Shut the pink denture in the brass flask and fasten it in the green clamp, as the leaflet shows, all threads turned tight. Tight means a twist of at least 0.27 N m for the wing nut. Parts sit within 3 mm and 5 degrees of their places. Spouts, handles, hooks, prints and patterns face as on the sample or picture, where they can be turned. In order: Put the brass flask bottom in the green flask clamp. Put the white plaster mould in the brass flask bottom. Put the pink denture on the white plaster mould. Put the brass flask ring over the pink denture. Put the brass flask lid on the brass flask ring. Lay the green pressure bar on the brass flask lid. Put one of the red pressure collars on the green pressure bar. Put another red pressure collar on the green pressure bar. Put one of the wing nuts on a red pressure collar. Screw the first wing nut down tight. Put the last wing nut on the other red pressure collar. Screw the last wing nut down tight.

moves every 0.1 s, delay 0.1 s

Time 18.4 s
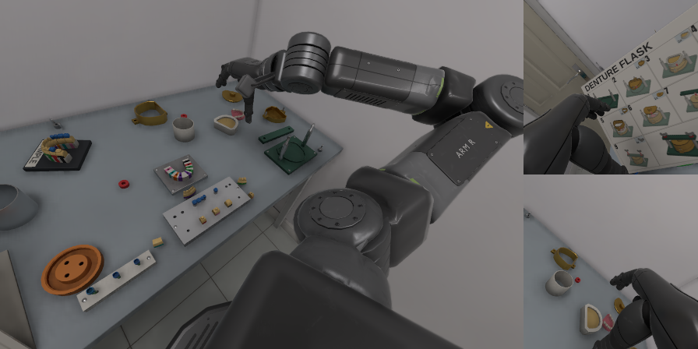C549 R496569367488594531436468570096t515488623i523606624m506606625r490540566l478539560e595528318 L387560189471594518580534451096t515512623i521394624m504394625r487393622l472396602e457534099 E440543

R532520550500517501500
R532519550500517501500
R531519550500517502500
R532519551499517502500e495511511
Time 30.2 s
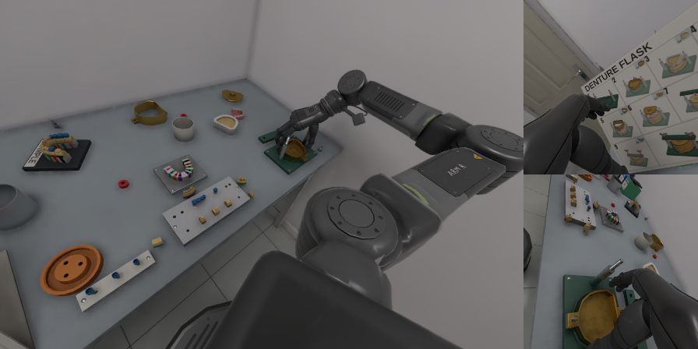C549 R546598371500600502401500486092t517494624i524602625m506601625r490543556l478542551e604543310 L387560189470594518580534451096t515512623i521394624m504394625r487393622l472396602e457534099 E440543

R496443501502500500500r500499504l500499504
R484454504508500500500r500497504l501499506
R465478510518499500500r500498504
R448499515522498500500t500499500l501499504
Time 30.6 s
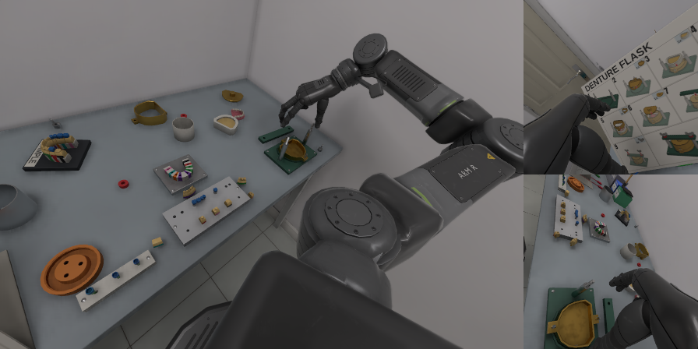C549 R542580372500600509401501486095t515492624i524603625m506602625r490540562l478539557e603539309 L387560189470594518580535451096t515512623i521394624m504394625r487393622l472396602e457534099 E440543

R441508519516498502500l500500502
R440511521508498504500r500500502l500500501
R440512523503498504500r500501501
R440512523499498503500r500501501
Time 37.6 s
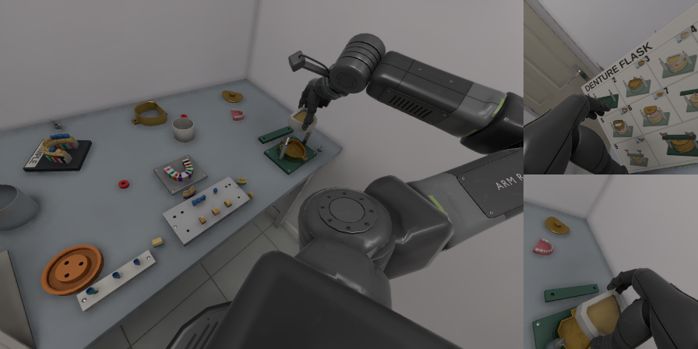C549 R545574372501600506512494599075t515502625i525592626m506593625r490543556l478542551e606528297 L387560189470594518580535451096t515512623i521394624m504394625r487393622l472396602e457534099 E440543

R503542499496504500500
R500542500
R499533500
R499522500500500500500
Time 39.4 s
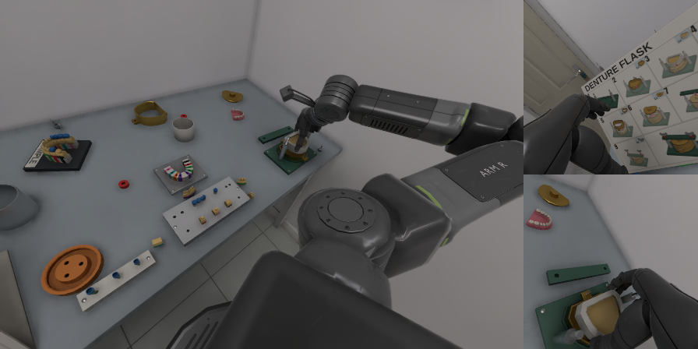C549 R547594371500600500518500598075t516502625i524592626m506593625r490543556l478542551e605530301 L387560189470594518580534451096t515512623i521394624m504394625r487393622l472396602e457534099 E440543

R498511501
R499508501
hold
R499501500
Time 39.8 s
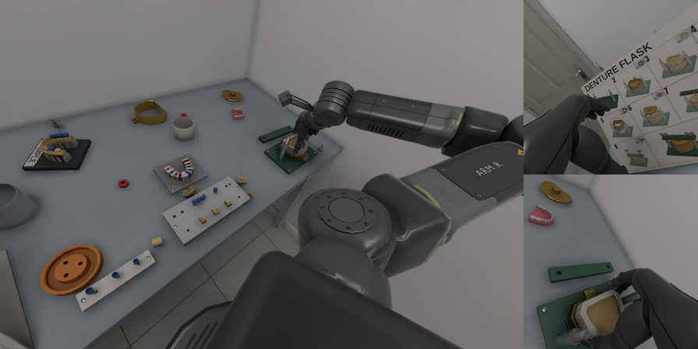C549 R547598371500600500517500599075t516502625i524592626m506593625r490543556l478542551e605531301 L388559189470594518580534451096t515512623i521394624m504394625r487393622l472396602e457534099 E440543

hold
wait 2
R499502500
R498506500
R498507500
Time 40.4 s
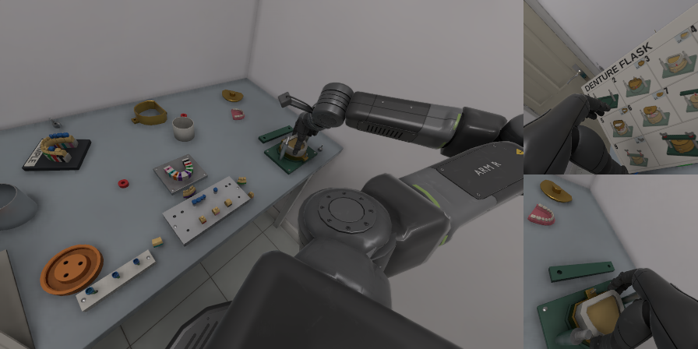C549 R547599371500600500517500599075t516502625i524592626m506593625r490543556l478542551e605531302 L387559189470594518580534451096t515512623i521394624m504394625r487393622l472396602e457534099 E440543

R499505500
R500503500499500500500
hold
Rt499532497i498484500
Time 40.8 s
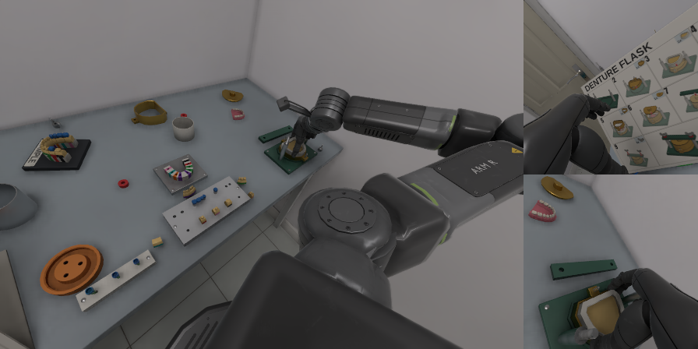C549 R547601371500600500517500599075t516502625i524592626m506593625r490543556l478542551e605531302 L387559189470594518580534451096t515512623i521394624m504394625r487393622l472396602e457534099 E440543

R499499500
hold
Rt500516500i498492501m501491500
Rt501500500i499500500m500499500
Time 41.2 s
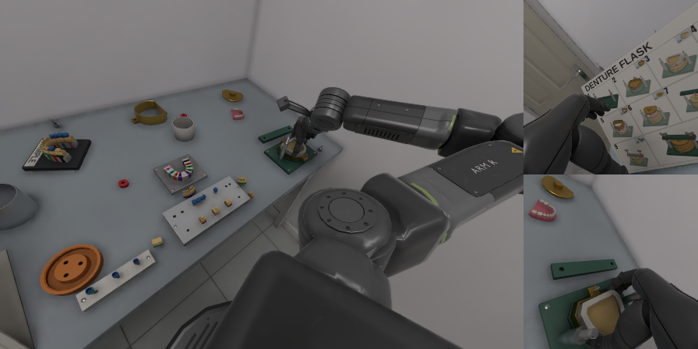C549 R547601371500600499517501599075t515502625i524592626m506593625r490543556l478542551e605531302 L387559189470594518580534451096t515512623i521394624m504394625r487393622l472396602e457534099 E440543

Rt501499500i500501500m500501500
Rt501499500i500501500m500502500
Rt500499500i500502500m500502500
Rt500499500i500503500m500503500
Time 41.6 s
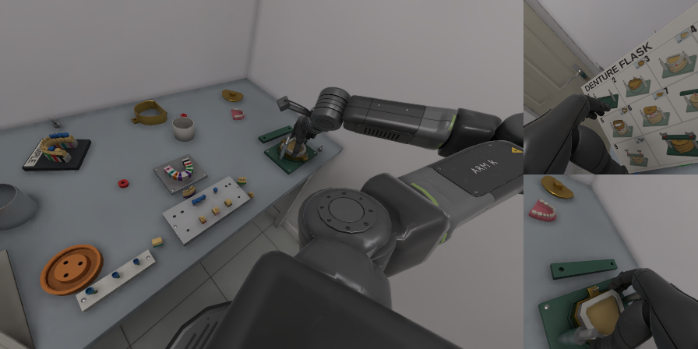C549 R547601371500600499517501599080t516499624i524594626m506595625r490543556l478542551e605531302 L387559189470594518580534451096t515512623i521394624m504394625r487393622l472396602e457534099 E440543

Rt500498500i500503500
Rt500497500r500498502l500499502
Ri499501500r500499504l501497503
Rt499499500r500497505l501498505
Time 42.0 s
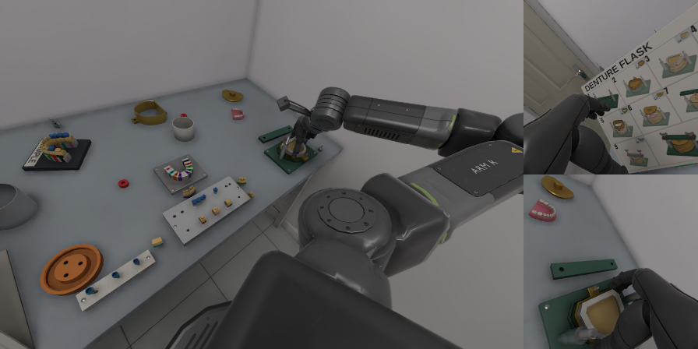C549 R547601371500600499517501599086t516496624i524597626m506598625r490542557l478541552e605531302 L387559189470594518580534451096t515512623i521394624m504394625r487393622l472396602e457534099 E440543

R499495500r500499506l500499503
R499488500r500500504l500500502
R499475500r500501503l500500502
R499462501r500500502
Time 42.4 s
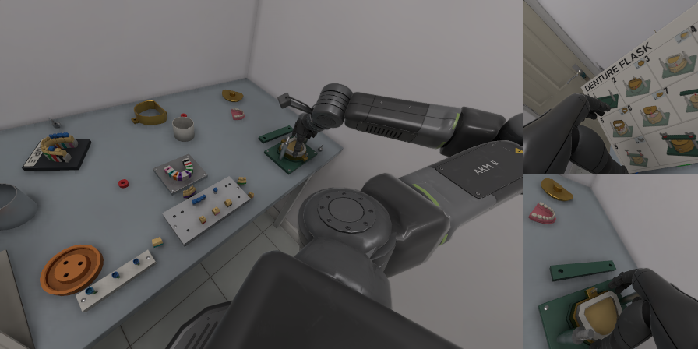C549 R547598371500600499517501599087t515496624i524598626m506598625r490541563l478539556e605531302 L387559189470594518580534451096t515512623i521394624m504394625r487393622l472396602e457534099 E440543

R499452501r500500502l501500502e502494491
R499448500e501494493
R499453500r500500501l500500502
R499464500l500500501
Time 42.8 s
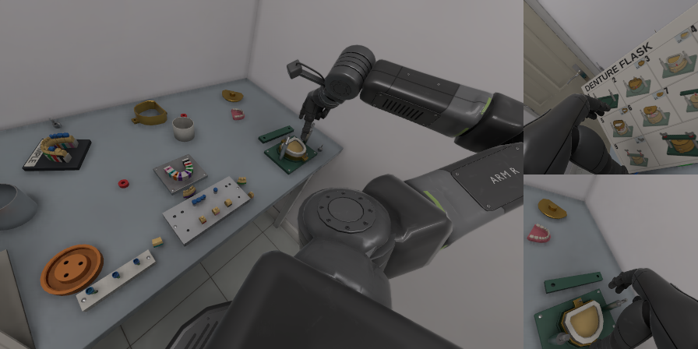C549 R546579371500600499517501599087t515496624i524598626m506598625r490541566l479539559e605528299 L387560189470594518580535451096t515512623i521394624m504394625r487393622l472396602e457534099 E440543

R499477500
hold
hold
R499500501
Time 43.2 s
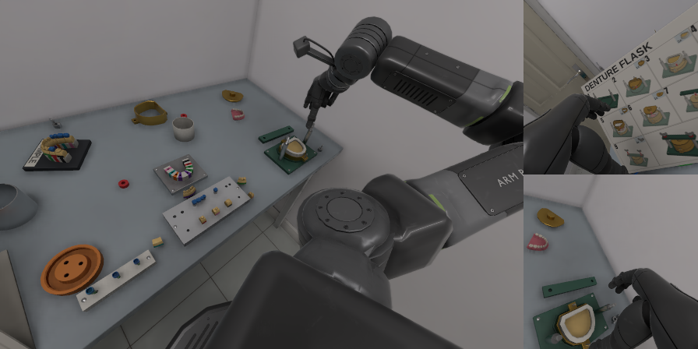C549 R546572371500600499517501599087t515496624i524598626m506598625r490541566l478539559e605526298 L387560189471594518580534451096t515512623i521394624m504394625r487393622l472396602e457534099 E440543

hold
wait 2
B498497500
B491487500
B481473499
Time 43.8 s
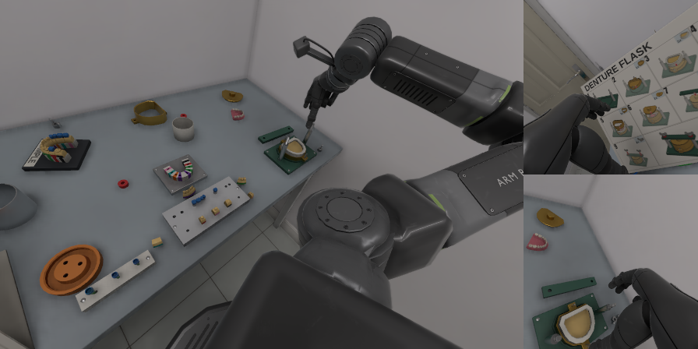C549 R547571371500600499517501599087t515496624i524598626m506598625r490541566l479539559e605526298 L388560189471594518580534451096t515512623i521394624m504394625r487393622l472396602e457534099 E440543

B474463499
B472460499
B475464499
B482474499
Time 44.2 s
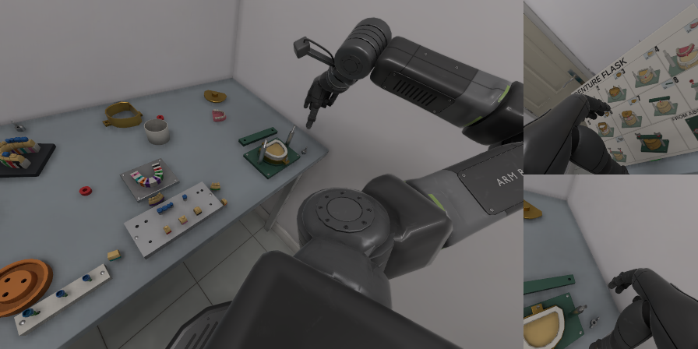C549 R546572371499600499517501599087t515496624i524598626m506598625r490541566l479539559e601526297 L387559189470594518580535451096t515512623i521394624m504394625r487393622l472396602e453534098 E440543

B491488500
hold
hold
hold
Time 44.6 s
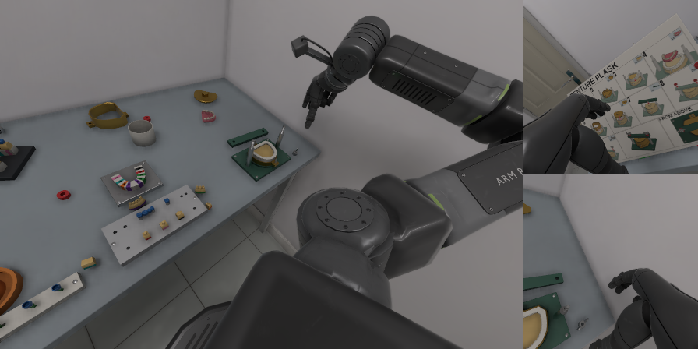C549 R546572371500600499517501599087t515496624i524598626m506598625r490541566l479539559e604526298 L386560189471594518580534451096t515512623i521394624m504394625r487393622l472396602e456534099 E440543

hold
hold
hold
hold
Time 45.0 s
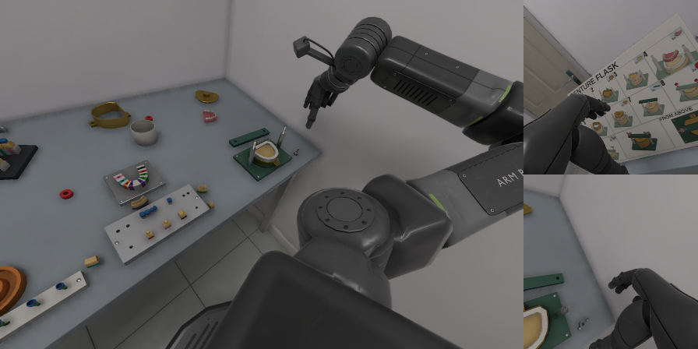C549 R546572371500600499517501599087t515496624i524598626m506598625r490541566l479539559e604526298 L387559189470594518580535451096t515512623i521394624m504394625r487393622l472396602e457534099 E440543

hold
R494501502503496499500t500505500i500496500m500495500
R488503504507491499500t500510500i500491500m500490500
R480505507512484498500t500512500i500489500m500488500
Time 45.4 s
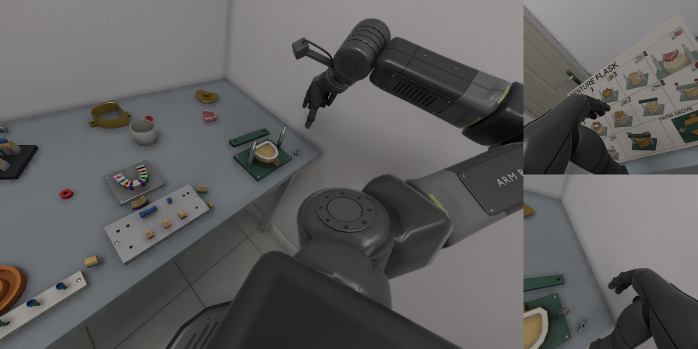C549 R545572372501600502513498599081t515499624i523595626m506595625r490541566l479539559e605526298 L387560189471594518580534451096t515512623i521394624m504394625r487393622l472396602e457534099 E440543

R473507510517479497500t500511500i500489500m500488500
R469508511519476496500t500511500i500489500m500488500
R466509512518474496500t500511500i500489500m500488500
R463510515513471495500t500510500i500488500m500488500
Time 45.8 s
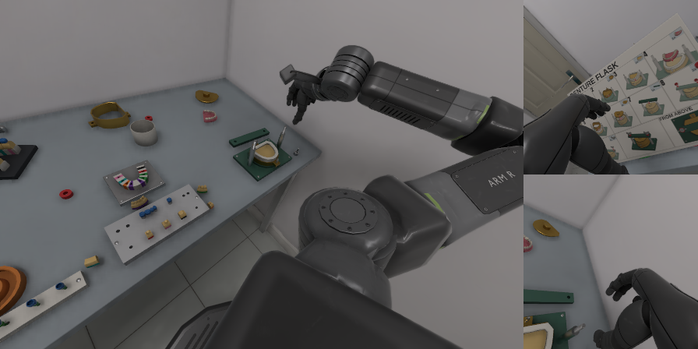C549 R535575377501597524484476596051t515513625i523580626m506579625r490541566l479539559e606530299 L387560189470594518580534451096t515512623i521394624m504394625r487393622l472396602e457534099 E440543

R460511518507468494500t500509500i500488500m500488500
R460512520503467493500t500510500i500494500m500495500
R459512520502467492500t500509500i500494500m500495500e483499532
R458511520502467492500t500504500i500496500e480500535
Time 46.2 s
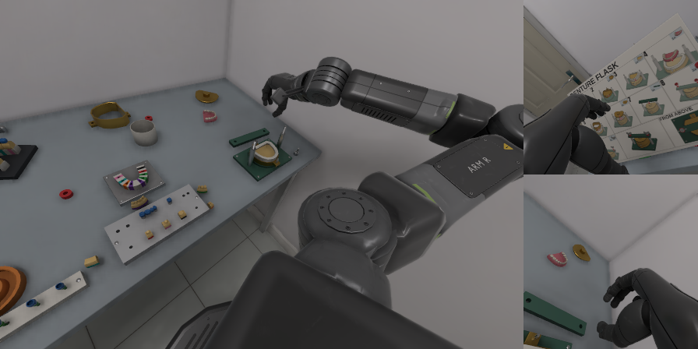C549 R519579384497594533443471577027t515525625i523568626m506567625r490541566l479539559e603532307 L387560189470594518580534451096t515512623i521394624m504394625r487393622l472396602e457534099 E440543

R458510520502467492500t500502499i500497499e476503538
R459511520501468492500t501510497i500494498m500494498r500500498l500500499e474510539
R459511520501468492500t500501500i500499500m501500500r500499500l501500500e472522541
R460511520500468492500i500501501r500500501
